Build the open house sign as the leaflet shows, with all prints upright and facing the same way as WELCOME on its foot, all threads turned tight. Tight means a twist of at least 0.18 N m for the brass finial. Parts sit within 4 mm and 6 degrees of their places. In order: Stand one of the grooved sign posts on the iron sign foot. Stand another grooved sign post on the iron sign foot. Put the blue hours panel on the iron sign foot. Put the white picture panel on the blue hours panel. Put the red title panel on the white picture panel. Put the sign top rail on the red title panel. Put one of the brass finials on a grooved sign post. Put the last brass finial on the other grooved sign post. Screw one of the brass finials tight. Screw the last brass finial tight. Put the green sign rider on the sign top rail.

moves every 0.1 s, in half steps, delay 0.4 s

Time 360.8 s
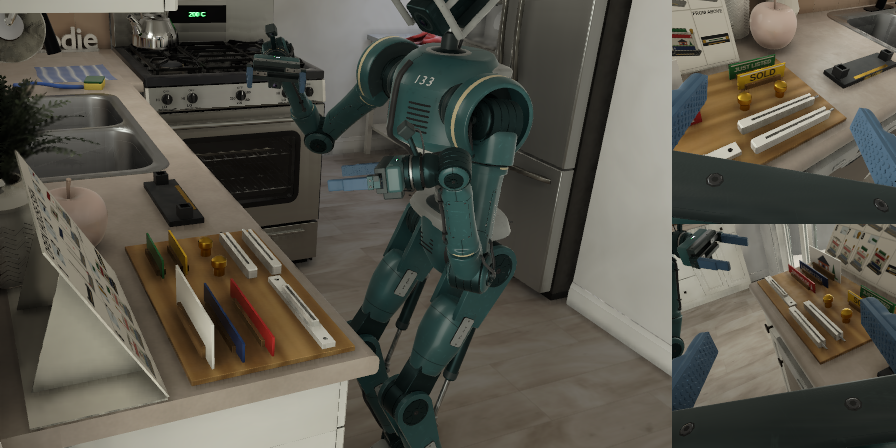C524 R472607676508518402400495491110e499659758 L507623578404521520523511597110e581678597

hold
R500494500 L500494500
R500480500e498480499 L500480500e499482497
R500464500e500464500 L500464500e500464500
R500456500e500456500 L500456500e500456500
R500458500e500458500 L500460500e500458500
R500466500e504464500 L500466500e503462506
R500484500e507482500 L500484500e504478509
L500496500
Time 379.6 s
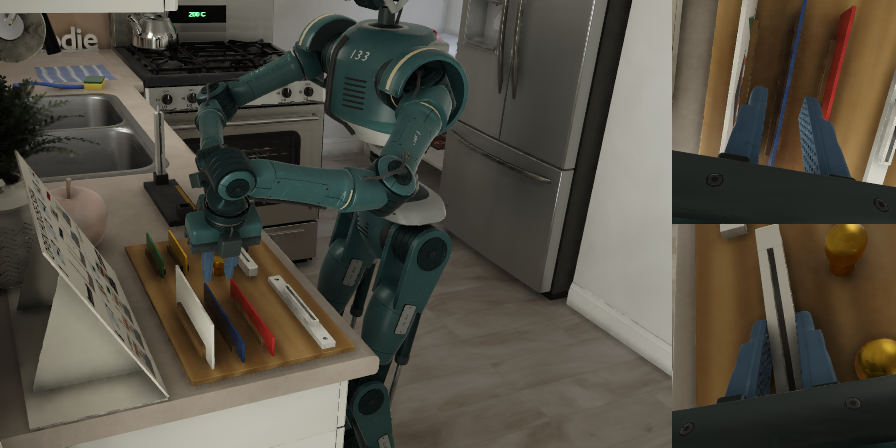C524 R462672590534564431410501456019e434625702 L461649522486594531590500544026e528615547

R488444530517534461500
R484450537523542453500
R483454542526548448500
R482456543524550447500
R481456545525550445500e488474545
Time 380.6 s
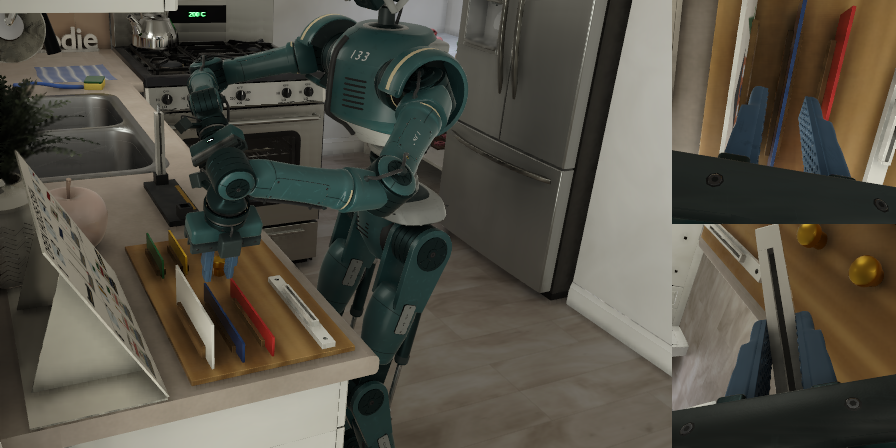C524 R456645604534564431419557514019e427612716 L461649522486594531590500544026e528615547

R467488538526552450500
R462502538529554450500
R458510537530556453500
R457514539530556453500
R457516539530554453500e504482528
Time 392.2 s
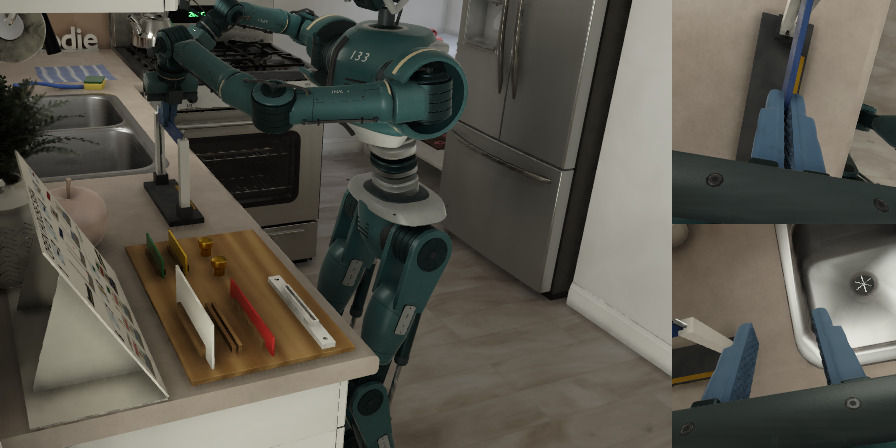C524 R400611722433567468456500590042e484592796 L410631666484593532589500545003e476599605

L500578500
L500576500e513544506
L500558500
L500536500
L500516500
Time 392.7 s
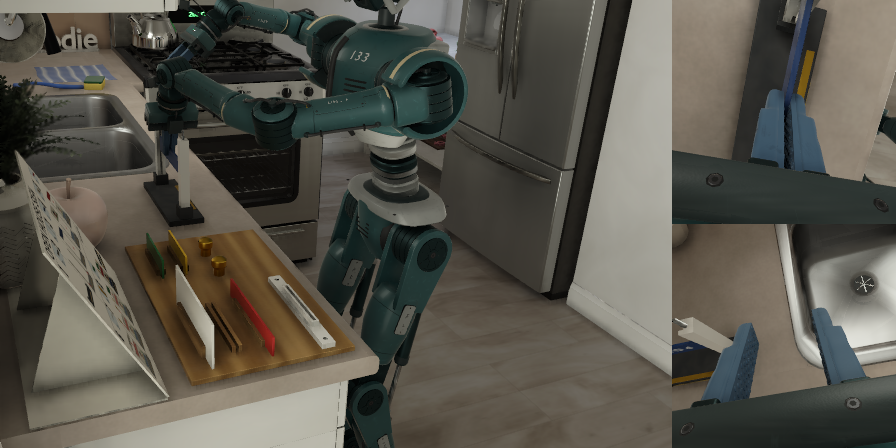C524 R400611722433567468456500590042e484592796 L410650666484594531589500545003e477608605

hold
hold
hold
L500500500500500500523
hold
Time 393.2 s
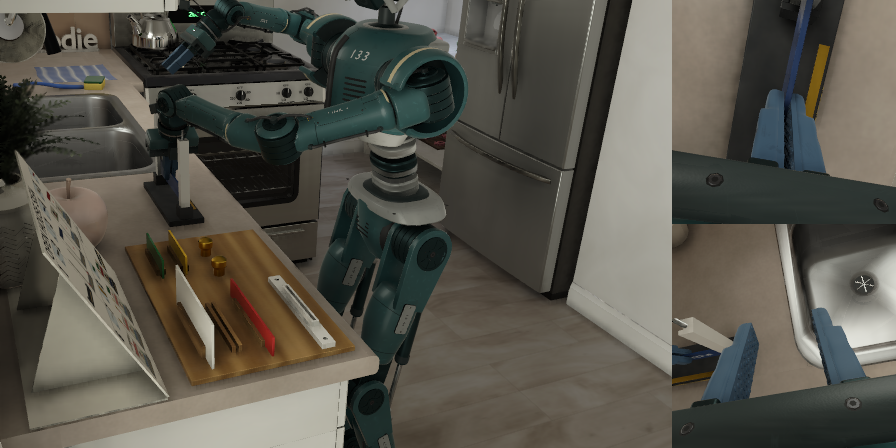C524 R400611722433567468456500590042e484591796 L410663666484594531589500545003e479615606

hold
hold
hold
hold
L500496500
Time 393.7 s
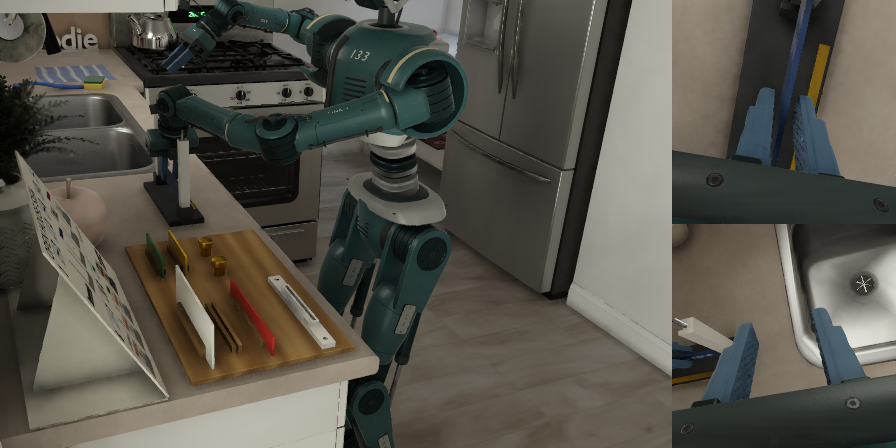C524 R400611722433567468456500590042e484591796 L410663666484594531589500545021e479615606

L501488498
L502470494
L503450492
L505426489
L507406485
L508394484
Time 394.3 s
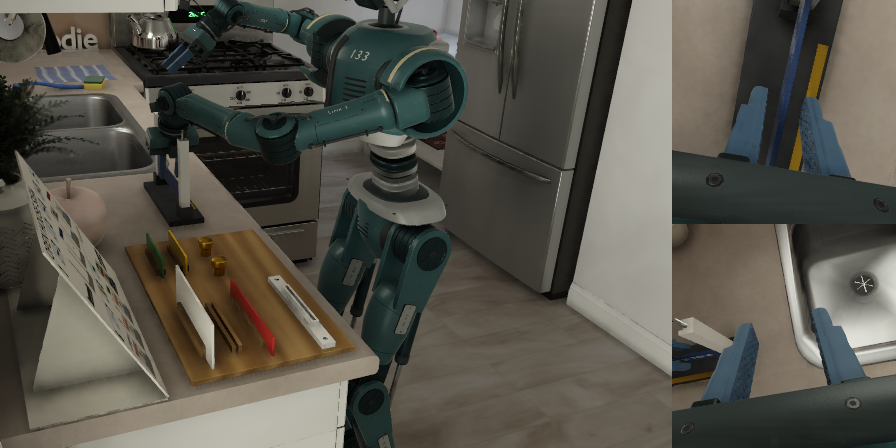C524 R400611722433567468456500590042e484591796 L410662666484594531589500545026e479615606

L510388480
L516396467
L524414451503500499500
L531436432504500500500
L541460412503500502500e533508417
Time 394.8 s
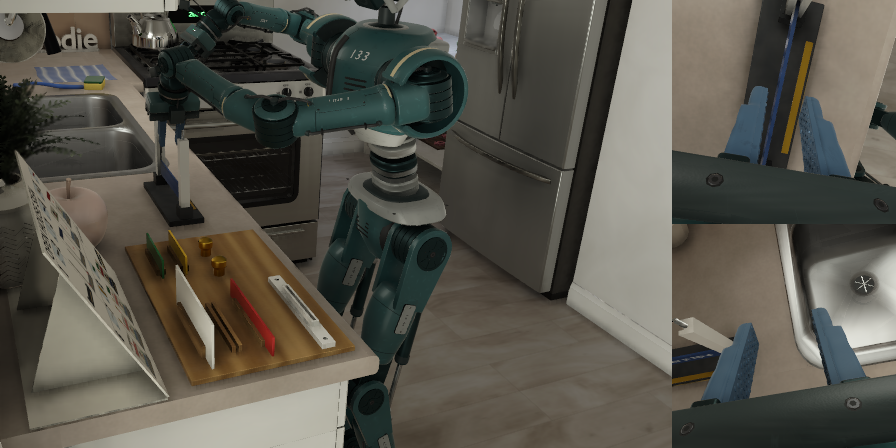C524 R400611722433567468456500590042e484591796 L412637663484594531589501545026e477605601

L547478399505500503500e543520409
L547490392506500502500e553524408
L544502386506500502500e559528414
L537512384506502502500
L531520383506502502500
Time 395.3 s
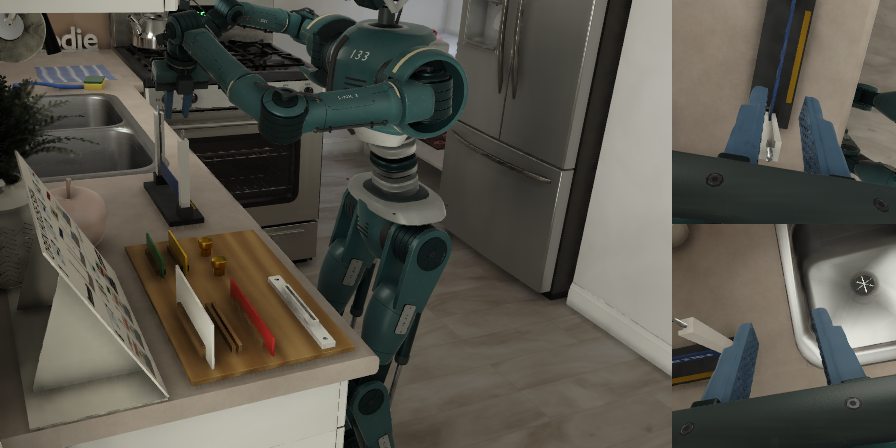C524 R400611722433567468456500590042e484591796 L420619645482592534589501545026e481598586

L525526381506500502500
L521530381506500502500
L521530381506500502500
L519530380506500502500
L519528380506500502500
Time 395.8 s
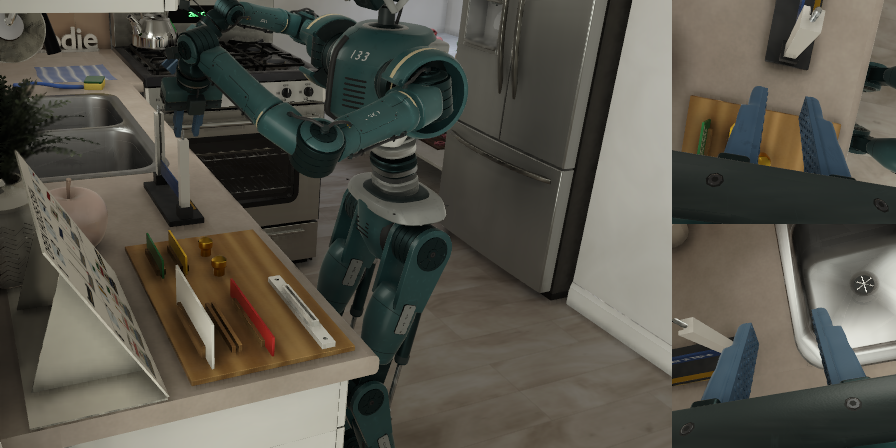C524 R400611722433567468456500590042e484591796 L431620614480590539589501545026e498605563

L521530381503500502500
L521530381505500503500
L521530381506500502500
L520528382506500502500
L520530382505500503500
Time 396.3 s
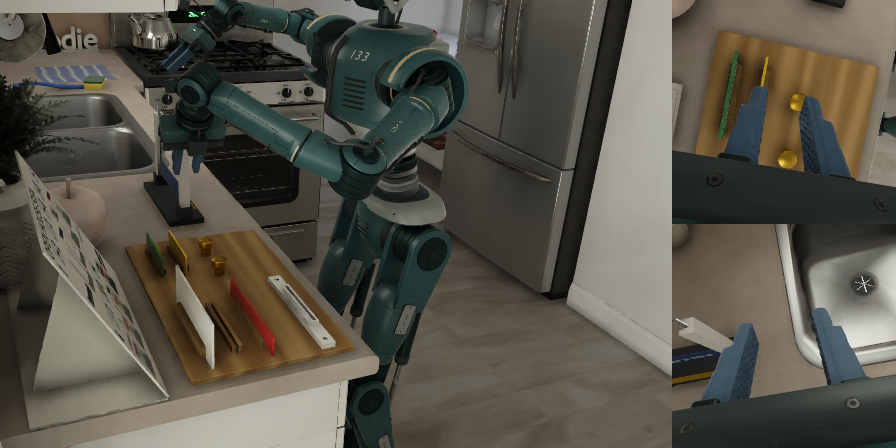C524 R400611722433567468456500590042e484591796 L437628582478587544589500545026e515610551

L520530382503502502500
L518526393503502502500
L514522407503500502500
L510518431
L507512455500500500500
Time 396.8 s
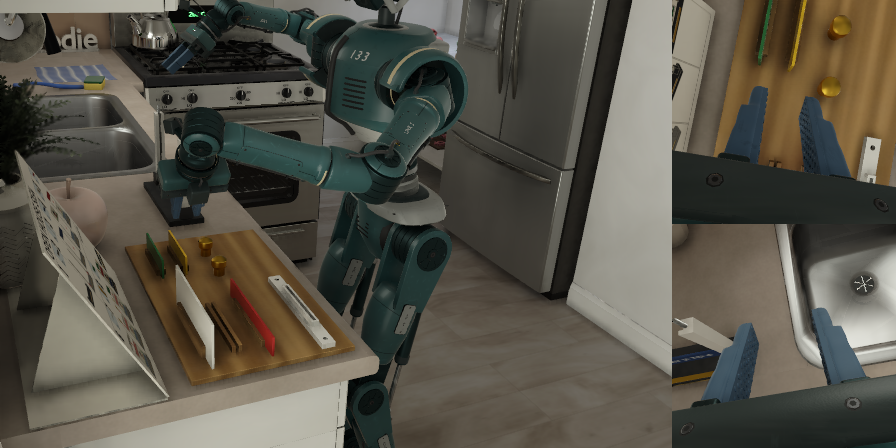C524 R400611722433567468456500590042e484591796 L442635552476584549590499544026e524610547

L503506476500500500500
hold
L499500497
hold
hold
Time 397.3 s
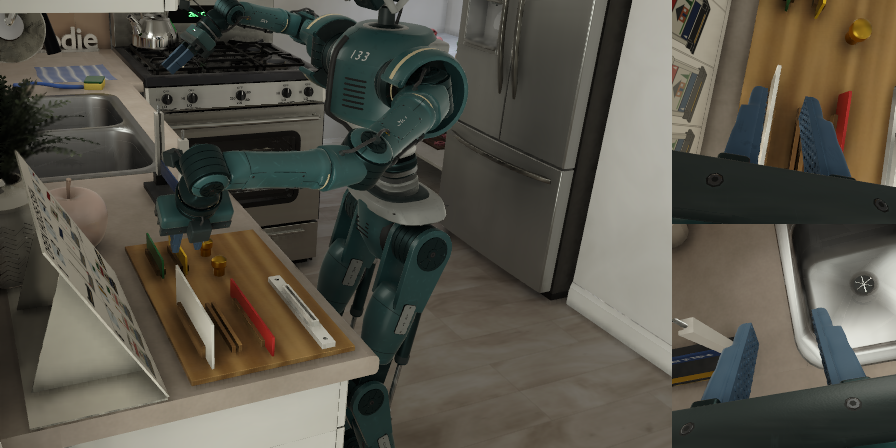C524 R400611722433567468456500590042e484591796 L447641529475582552590499544026e517604549

L495512504
L493524507
L491542511499498502500
L489554514
L493556512
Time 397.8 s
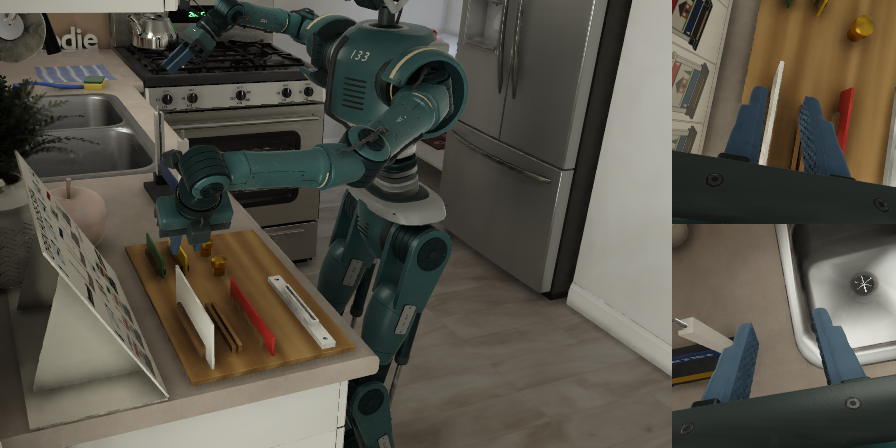C524 R400611722433567468456500590042e484591796 L446641529475582552590500544026e516604549

L495550508498498499500
L498538503
L499522502
L498508499
hold
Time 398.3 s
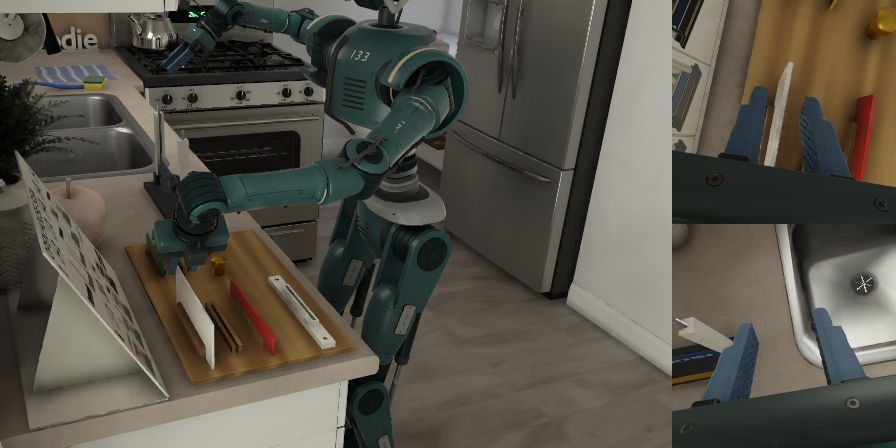C524 R400611722433567468456500590042e484591796 L444653532474582551589501545026e517609550

L500500500
L500500500500500500474
hold
hold
hold
hold
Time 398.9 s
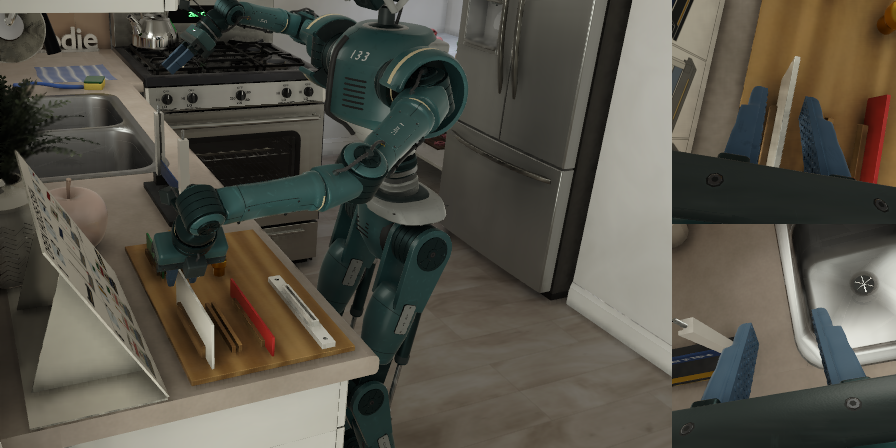C524 R400611722433567468456500590042e484591796 L444658532474582550589500546026e516612551

hold
hold
hold
L500490500
L500480500
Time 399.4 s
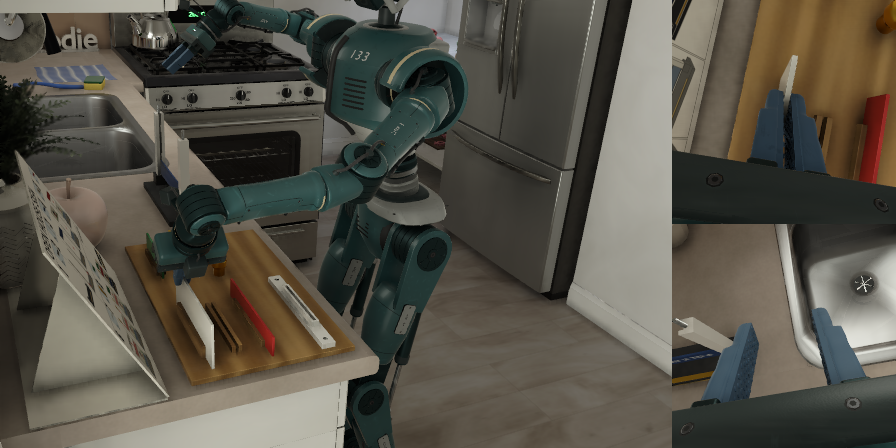C524 R400611722433567468456500590042e484591796 L444658532474582550589500546004e516612551

L498462503499500502500
L494446513
L490434534502500501500
L485430557
L483430579503500502500
L483430595
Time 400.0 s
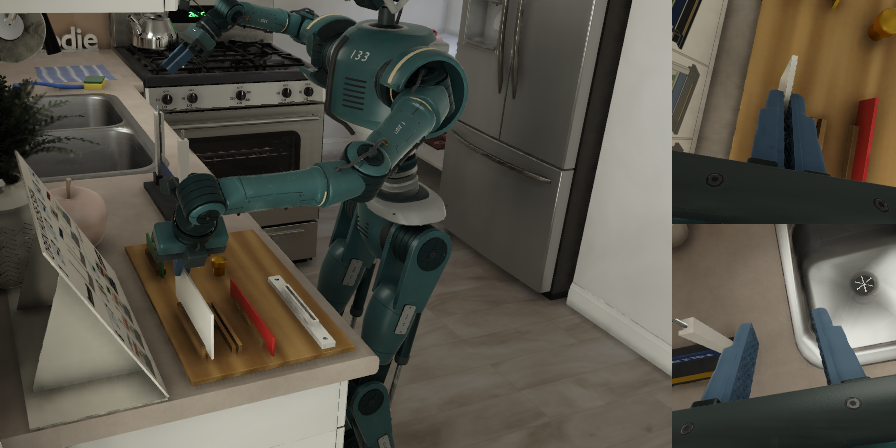C524 R400611722433567468456500590042e484591796 L444652533474582550589500545003e517610550

L488434606503500502500
L495440610505500503500
L498442612
L500444613504502500500
L499444615504502500500
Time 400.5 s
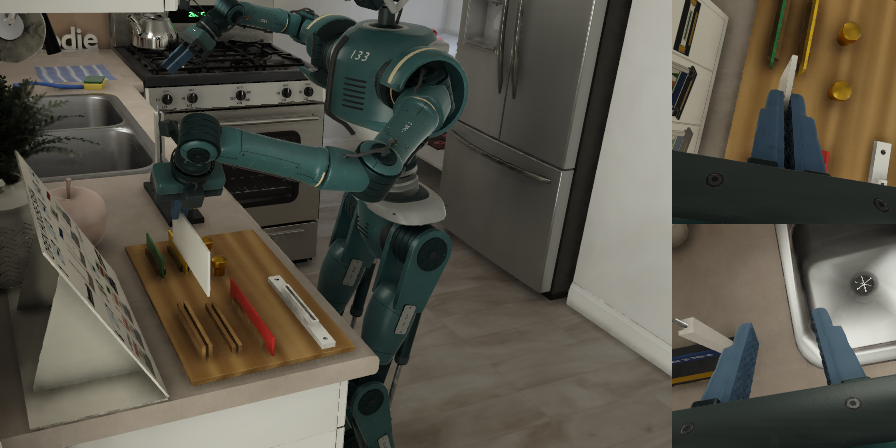C524 R400611722433567468456500590042e484591796 L440635550473581551589501546003e522609548

L499444615504500500500e470500514
L500444613503500502500
L500446613505502503500
L500446613
L497446614503500502500
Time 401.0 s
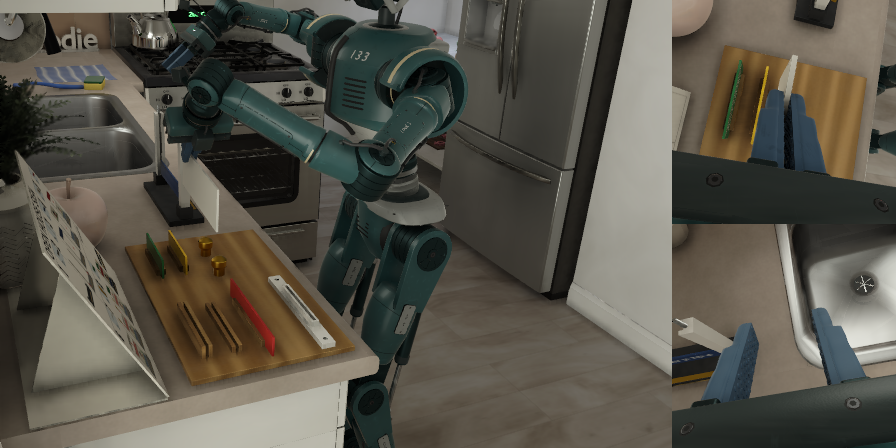C524 R400611722433567468456500590042e484591796 L439618583472579554589501546003e521609548

L490452614503500502500
L481462613504500500500
L466476611504500500500
L452486614503500502500
L446490612503500502500
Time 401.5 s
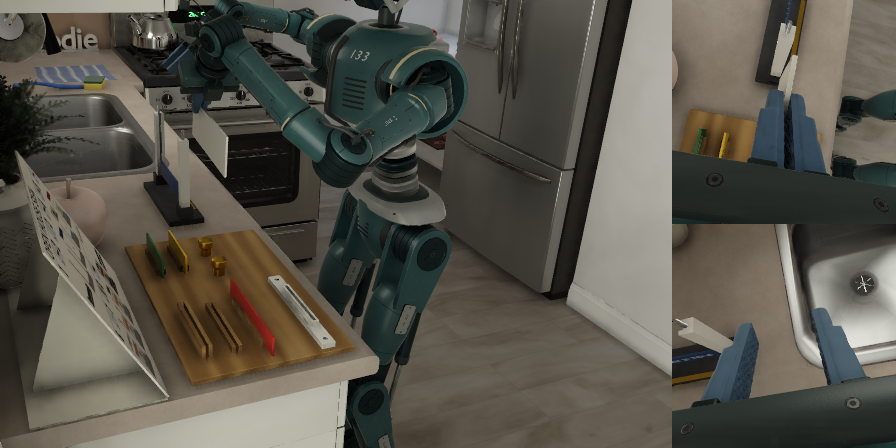C524 R400611722433567468456500590042e484591796 L438603615470577557589501545003e509606554

L445492614503500502500
L443494613503500502500
L441494612502500504500
L447496604502498504500
L453496593503498502500
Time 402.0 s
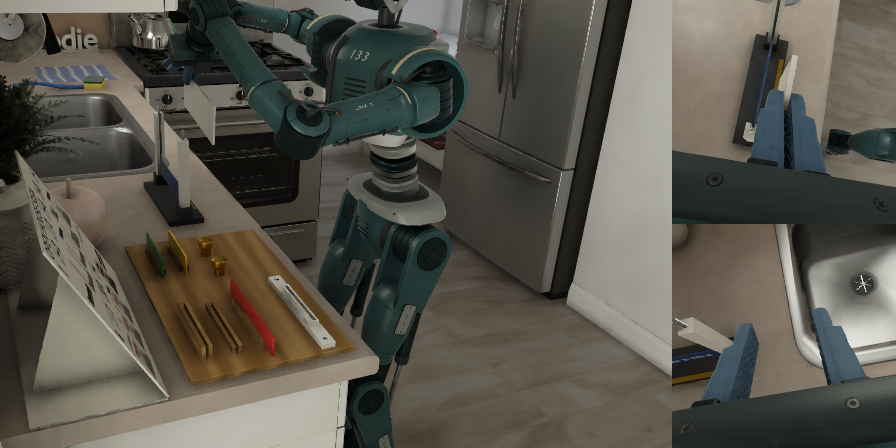C524 R400611722433567468456500590042e484591796 L428598642470575559589500545003e491600570

L464496569503500502500
L476498542
L487498518
hold
hold
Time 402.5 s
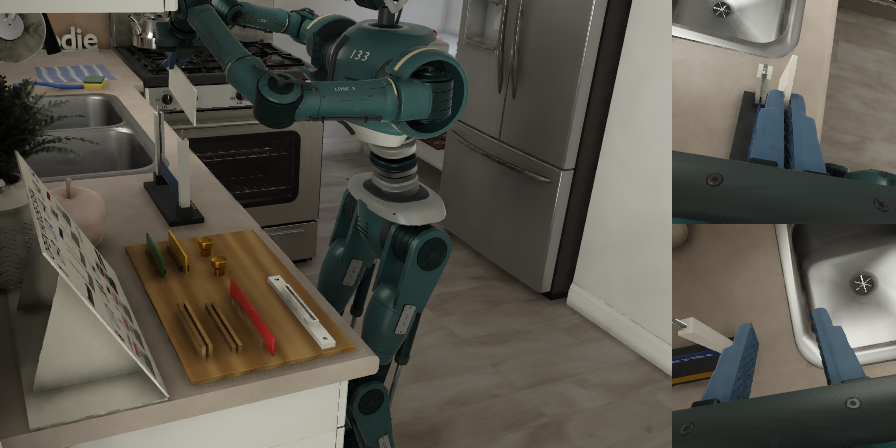C524 R400611722433567468456500590042e484591796 L412597674469572562589500545003e478593593

hold
hold
L485508490
L470518484
L477528488499500497500
L492534497
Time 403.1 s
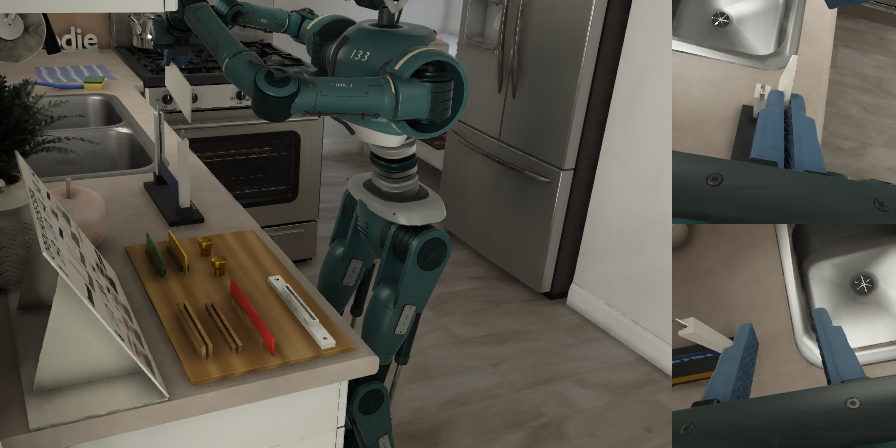C524 R400611722433567468456500590042e484591796 L410597677468572562589501545003e477591599

L500534500
L500532500
L500528500498500499500
L500526500494500498500
L499530502489500495500
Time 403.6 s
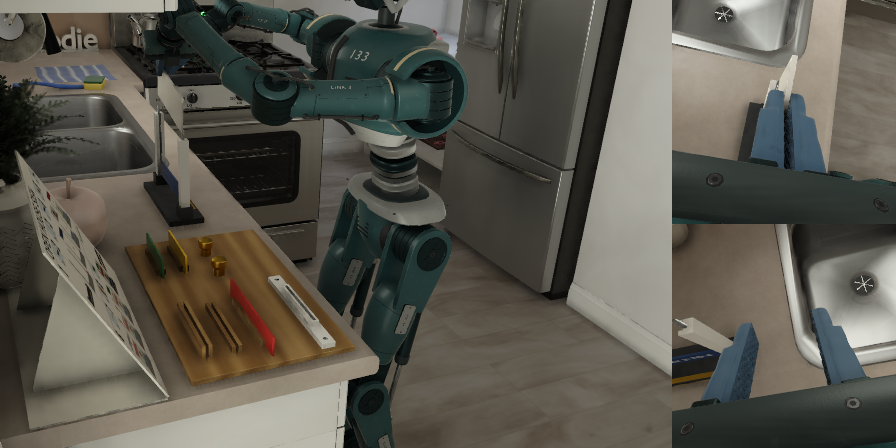C524 R400611722433567468456500590042e484591796 L406603675469572562589500545003e476593600

L498534506487500494500
L497538508485500493500e494502529
L496540510487500494500
L497538508492500495500
L498540503
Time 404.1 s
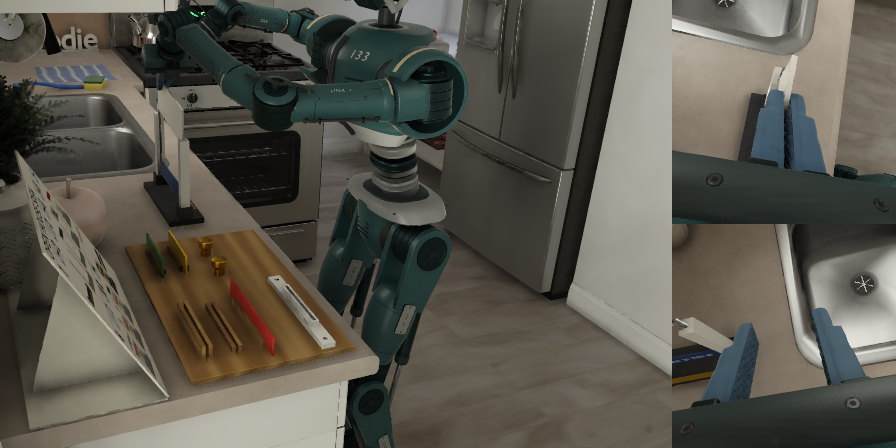C524 R400611722433567468456500590042e484591796 L405611675471576558589500545003e476596600

L497554501498498499500
L500566500
L500574500
L500574500
L500558500
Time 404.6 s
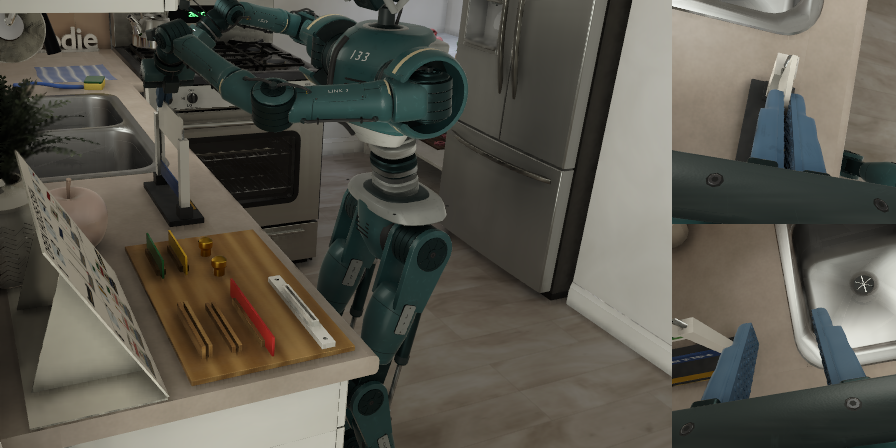C524 R400611722433567468456500590042e484591796 L405623677474582552589500545003e476598606

L500536500
L500516500
hold
L500500500
hold
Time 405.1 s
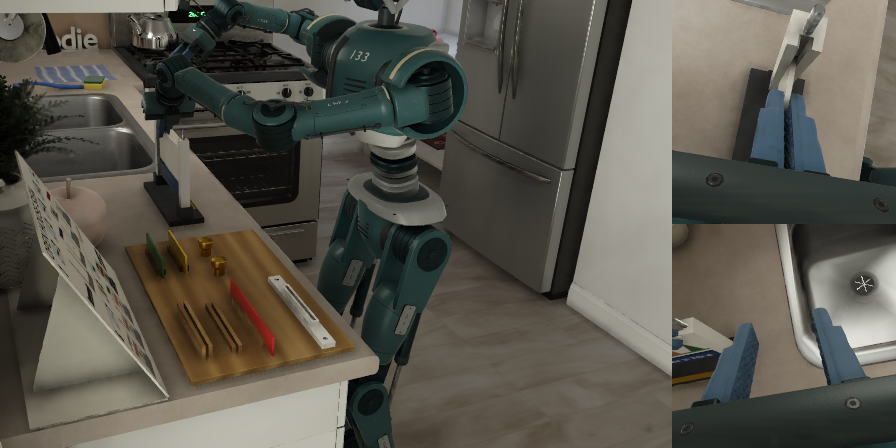C524 R400611722433567468456500590042e484591796 L404641677474582551589500545003e477608605

L500500500500500500523
L500500500
hold
hold
hold
hold
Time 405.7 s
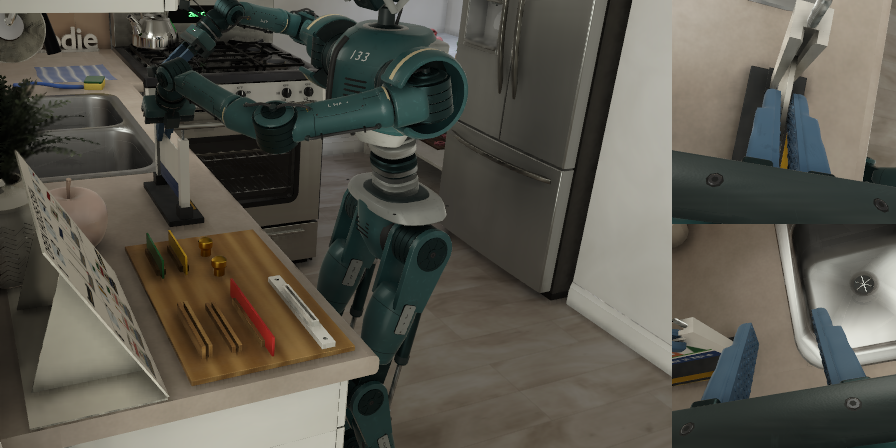C524 R400611722433567468456500590042e484591796 L404642677474582551589500545012e477609605

L500498500
L501490498
L503476495
L505452489
L507430481
L517420466
L525420449
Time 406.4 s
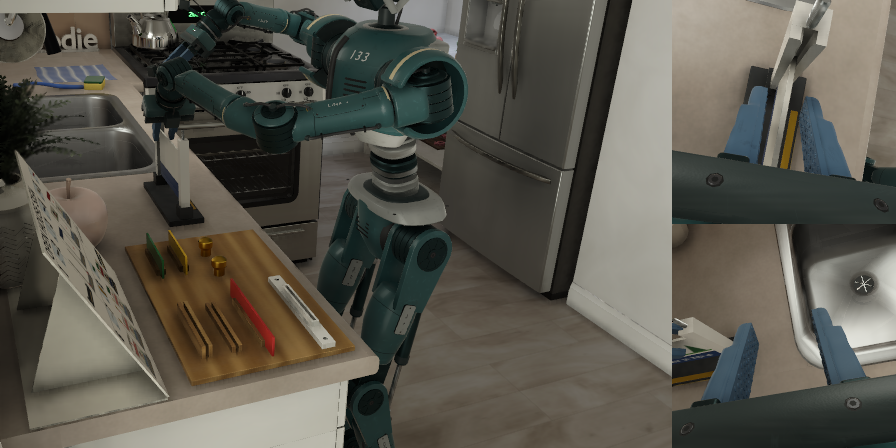C524 R400611722433567468456500590042e484591796 L405641677474582551589500545026e477609605

L535440425502502501500
L544462407503502502500
L550478394506500502500e546524404
L553488389506500502500e557532406
L553494389506502502500
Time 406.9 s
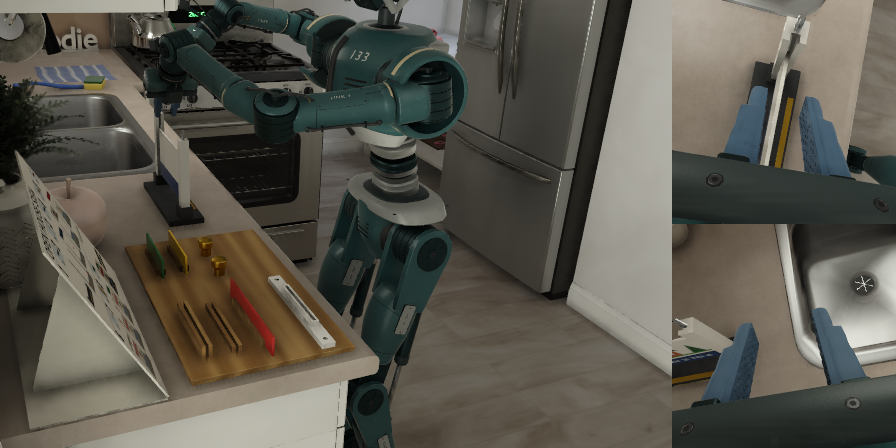C524 R400611722433567468456500590042e484591796 L408623670474582551589500546026e478601597

L553500389506502502500
L553510389504502500500
L550520390504502500500
L548528391506500502500
L549536389506500502500
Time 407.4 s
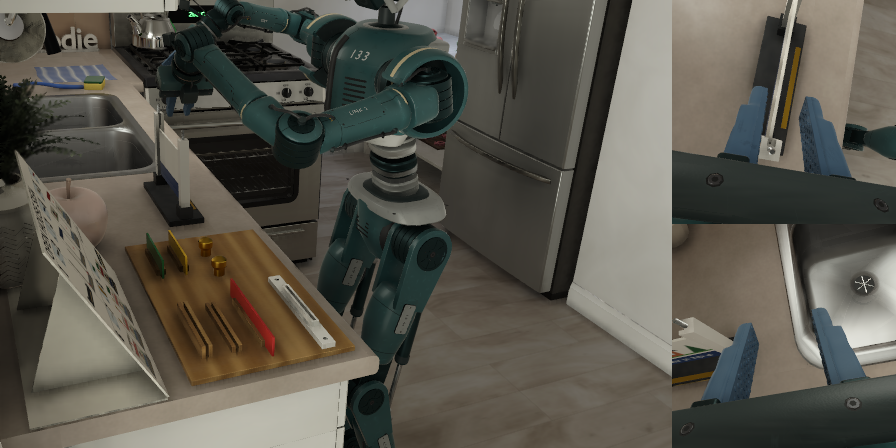C524 R400611722433567468456500590042e484591796 L422616642472579555589501545026e491606572

L548538391506502502500
L548538391
L548538391503500502500
L548538391505500503500
L548538391506502502500
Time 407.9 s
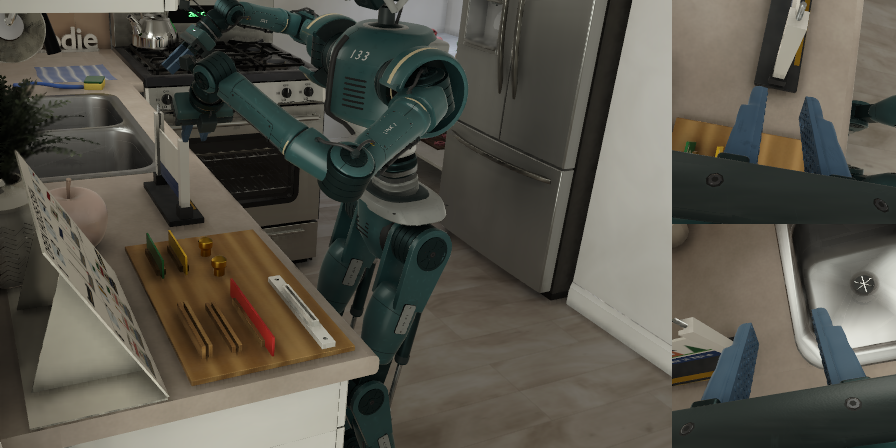C524 R400611722433567468456500590042e484591796 L436622612470575559589500545026e514613553

L547536392504502500500
L547536392503500502500
L548538393505500503500
L548538391506500502500
L547538392504500500500
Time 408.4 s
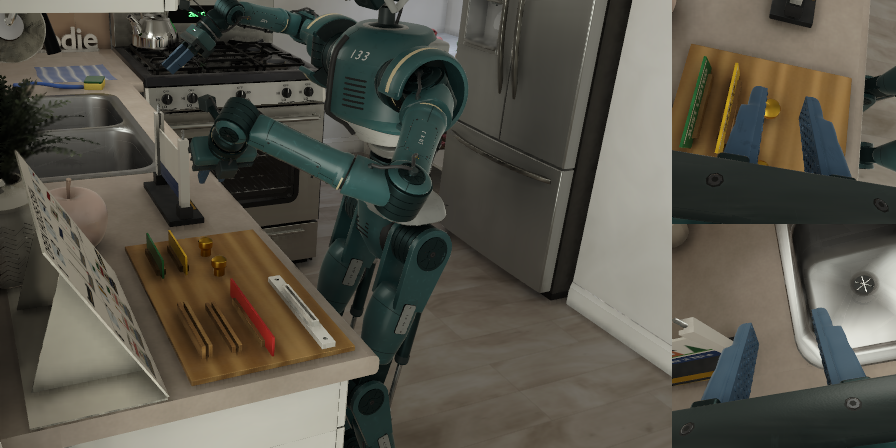C524 R400611722433567468456500590042e484591796 L449632582469572563590500544026e537617545

L547536392503500502500
L548538393503502502500
L544536400504502500500
L537532412504500500500
L528522437502500501500
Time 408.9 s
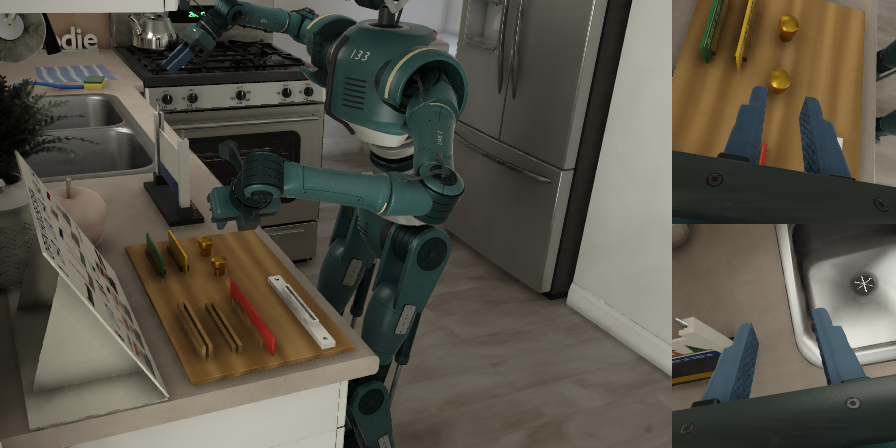C524 R400611722433567468456500590042e484591796 L463641553468568566590500544026e549616544

L517514461
L507506481
hold
L497502501500500500500
hold
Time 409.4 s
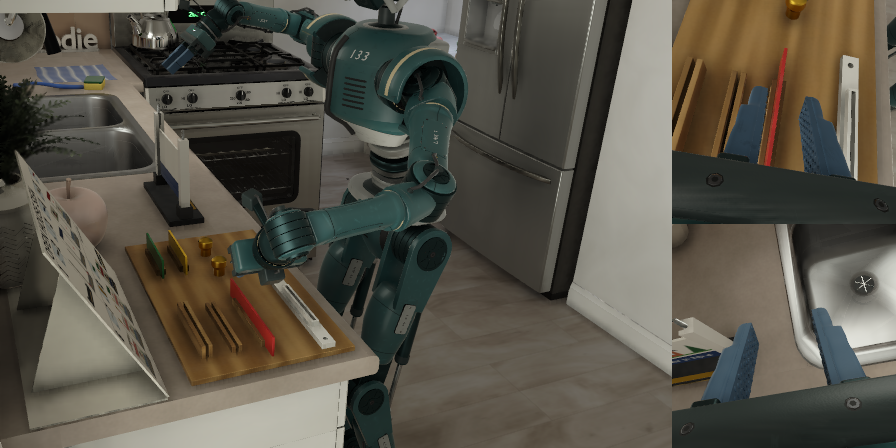C524 R400611722433567468456500590042e484591796 L474649528467564569590500543026e544615544

L500500500
L500502500
L498512503
L496524510
L494542517501498498500
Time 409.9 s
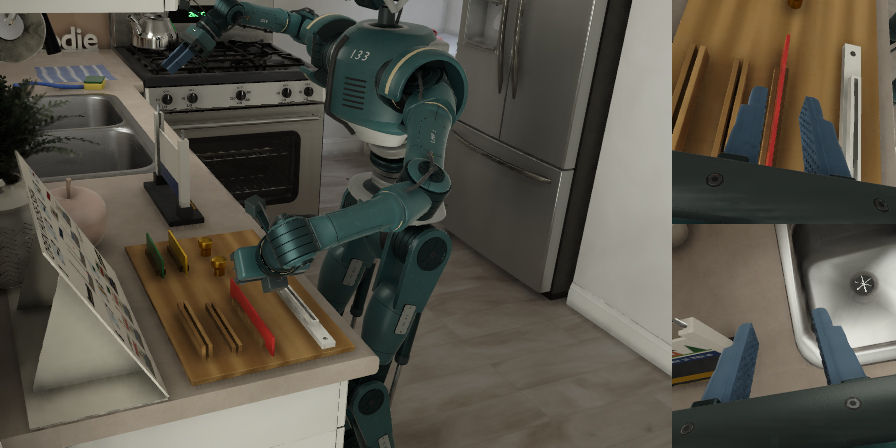C524 R400611722433567468456500590042e484591796 L475650525467564569590501543026e542615544

L492554521500496500500
L495558516
L496552510500498500500
L497538505
L499524502
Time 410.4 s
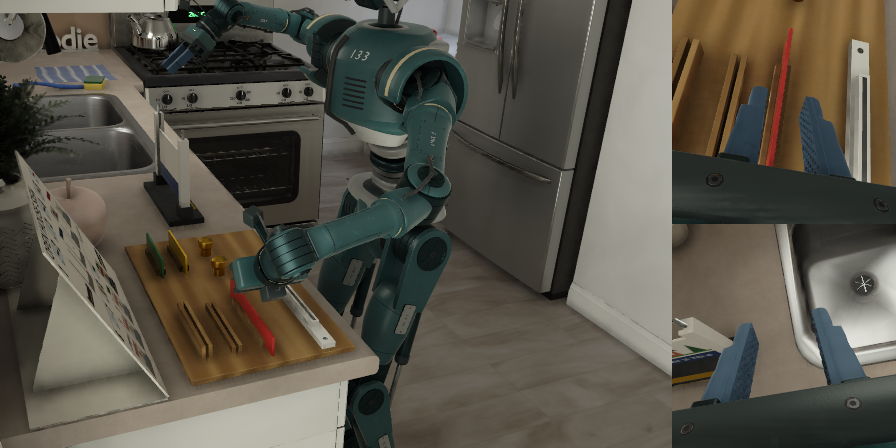C524 R400611722433567468456500590042e484591796 L474657528466564569590500544026e543617544

L501510498498500499500
hold
L500500500
L500500500500500500474
hold
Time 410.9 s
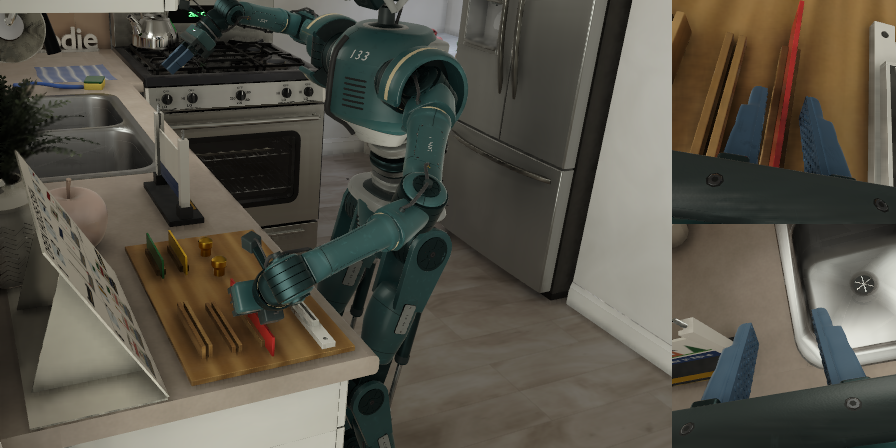C524 R400611722433567468456500590042e484591796 L473668530465564568589500545026e543622546

hold
hold
hold
hold
hold
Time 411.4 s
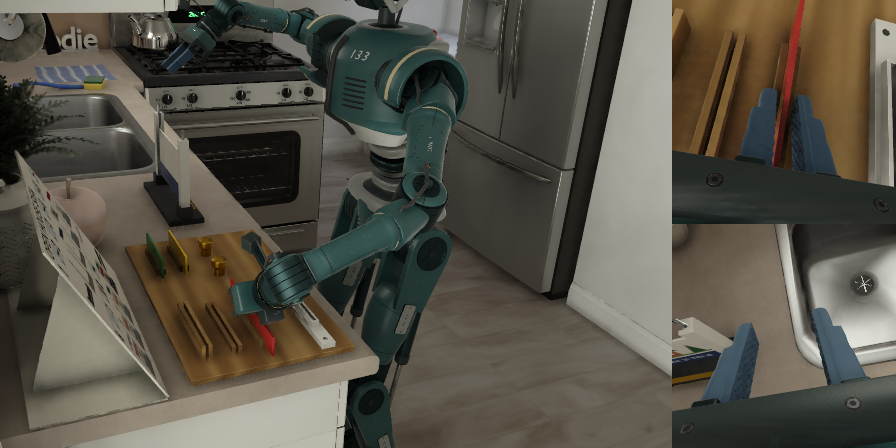C524 R400611722433567468456500590042e484591796 L473668530466565568589500545013e542622546

hold
L500494500
L499484502
L497468508
L491454518
L483438534502500501500
L477424552503500502500
L470422571503500502500
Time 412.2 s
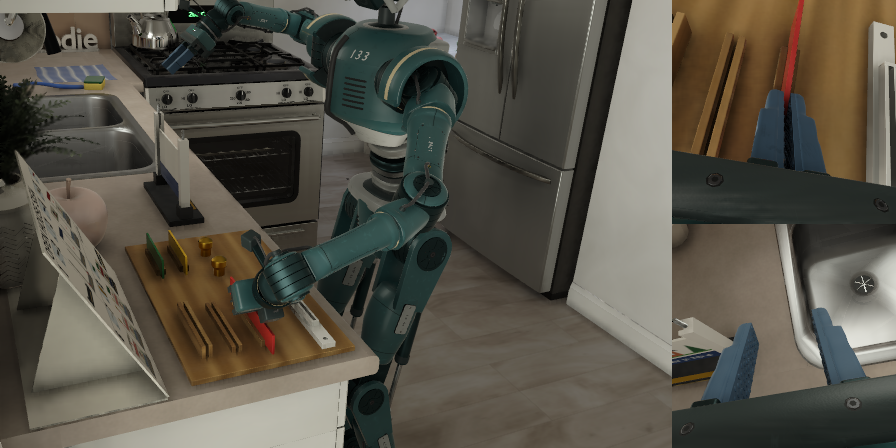C524 R400611722433567468456500590042e484591796 L473666530466565568589500545003e543621546

L466422585503500502500
L465428594503500502500
L465434601505500503500
L466438604505500503500
L466438604506500502500
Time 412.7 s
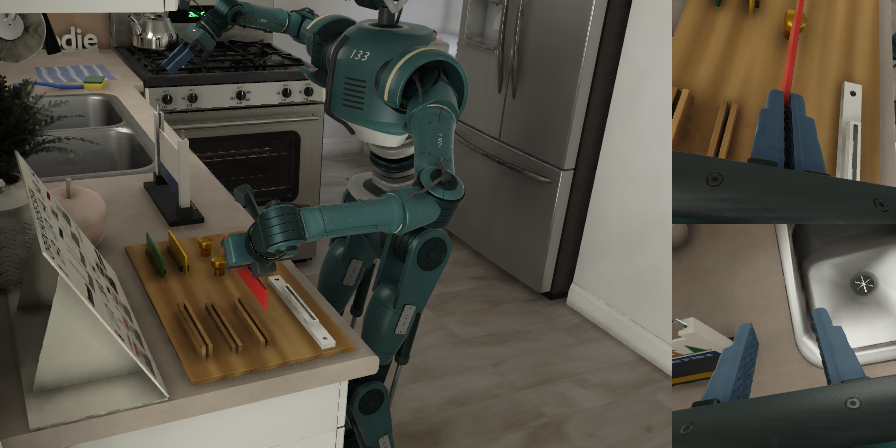C524 R400611722433567468456500590042e484591796 L468649541465564569589500545003e549618544

L464438605
L464440605503500502500
L465440605
L465440605505500503500
L463444607
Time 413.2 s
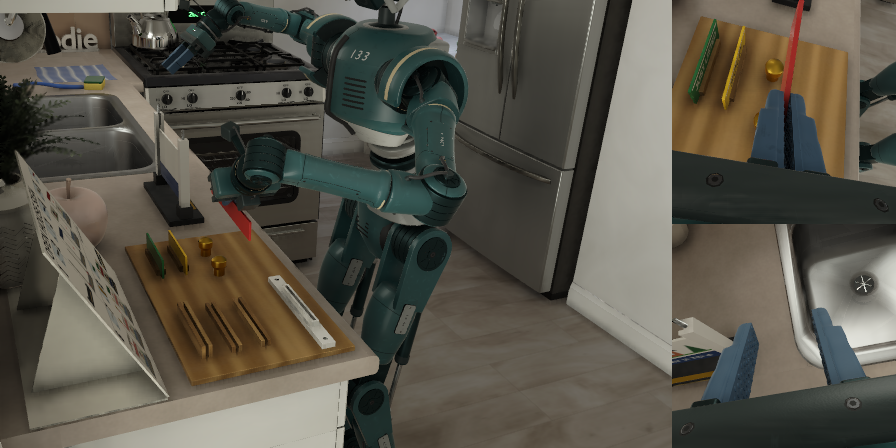C524 R400611722433567468456500590042e484591796 L458632569464561571589500545003e549617544

L462452606503500502500
L458460608503500502500
L454470611503500502500
L450482610503500502500
L445492610505500503500
